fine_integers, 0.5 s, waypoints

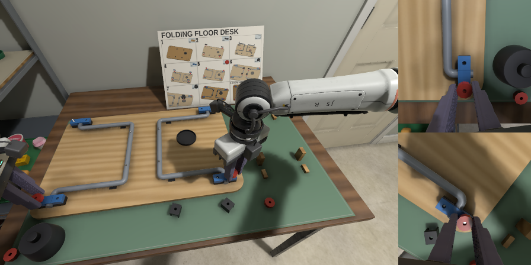R 408 -147 62, 0 0 -100, 45 -89 -1, 26. L 408 379 62, 0 0 -100, -99 -15 0, 26. Base. Camera 148 -11 538, 66 -10 -74, -14 -99 0
40779,-14669,6212,-30512,-7259,5,2569,40754,37853,6218,-23807,20496,65,2576,0,0,0

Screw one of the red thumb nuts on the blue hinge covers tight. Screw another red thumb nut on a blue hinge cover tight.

40769,-14652,6209,-30062,8962,-36,1780,40778,37854,6212,-10342,29638,43,1788,24,-1,0
